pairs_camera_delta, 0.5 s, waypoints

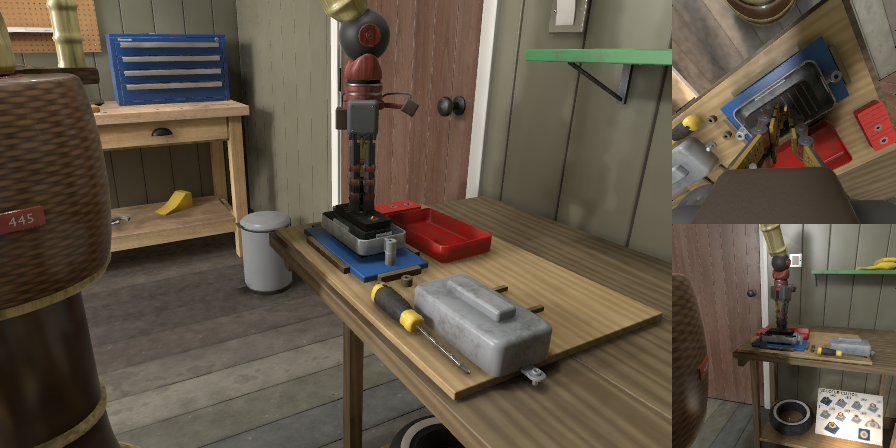R 47 -46 886, 0 94 35, 8 -35 93, 13. Base. Camera 377, 0 -94 -34

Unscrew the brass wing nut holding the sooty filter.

position x=+0 y=+0 z=+0 rotation rx=+0.2 ry=+47.5 rz=+17.6 grip=+29 | base forward=+0 left=+0 turn_left=+0.0
